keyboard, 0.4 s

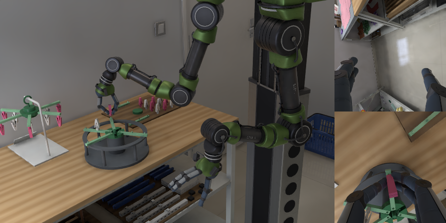R -317 805 1828, 11 99 2, 97 -11 22, 5, tips 0 -11 144, 12 11 146, -12 12 146. L 28 831 1161, -63 71 -32, 63 71 31, 126, tips 0 75 145, 12 -74 147, -12 -74 147. Base. Camera 955, -2 41 91, 100 5 0

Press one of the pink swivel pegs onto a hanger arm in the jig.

R> f6 s1 e1 x5
